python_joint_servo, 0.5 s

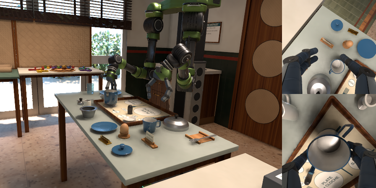R joints -9 -3 118 22 -82 147, 473 -117 99, 0 0 -100, -71 -71 1, 87, tips 0 -53 145, 12 51 147, -12 52 147. L joints 41 8 122 47 -107 93, 482 456 207, 37 21 -90, 50 -87 0, 56, tips 0 37 145, 12 -36 146, -12 -36 146. Torso joints 666. Base. Camera 1059 1275 448, -50 -84 -23, -86 50 5
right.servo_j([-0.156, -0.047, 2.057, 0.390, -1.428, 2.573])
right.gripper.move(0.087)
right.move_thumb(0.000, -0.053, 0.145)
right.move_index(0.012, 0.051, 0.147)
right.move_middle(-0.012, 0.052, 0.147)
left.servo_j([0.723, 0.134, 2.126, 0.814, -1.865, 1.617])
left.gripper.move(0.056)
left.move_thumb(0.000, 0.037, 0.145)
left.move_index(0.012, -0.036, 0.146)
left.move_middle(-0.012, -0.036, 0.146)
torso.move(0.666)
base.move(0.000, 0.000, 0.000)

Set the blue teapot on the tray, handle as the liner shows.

right.servo_j([-0.154, -0.057, 2.034, 0.393, -1.398, 2.558])
right.gripper.move(0.073)
right.move_thumb(0.000, -0.038, 0.145)
right.move_index(0.012, 0.038, 0.146)
right.move_middle(-0.012, 0.040, 0.146)
left.gripper.move(0.057)
left.move_index(0.012, -0.037, 0.147)
left.move_middle(-0.012, -0.037, 0.147)
